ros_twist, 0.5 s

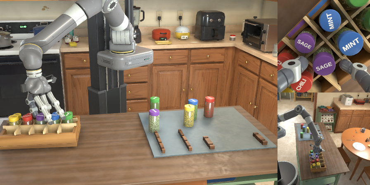R 231 -601 109, 5 0 -100, 99 13 5, 56, tips 0 -40 176, 30 121 160, 0 39 178, -30 122 160. Base. Camera 1414 -1100 660, -69 63 -35, 67 74 0

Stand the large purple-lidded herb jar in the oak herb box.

twist: {linear: {x: 0.020, y: 0.025, z: 0.068}, angular: {x: 0.00, y: 0.00, z: 0.00}}
gripper: {position: 0.057}
thumb: {thumb_x: 0.000, thumb_y: 0.000, thumb_z: 0.000}
index: {index_x: 0.000, index_y: 0.004, index_z: -0.004}
middle: {middle_x: 0.000, middle_y: 0.000, middle_z: 0.000}
ring: {ring_x: 0.000, ring_y: 0.002, ring_z: -0.002}
cmd_vel: {linear: {x: 0.000, y: 0.000}, angular: {z: 0.000}}
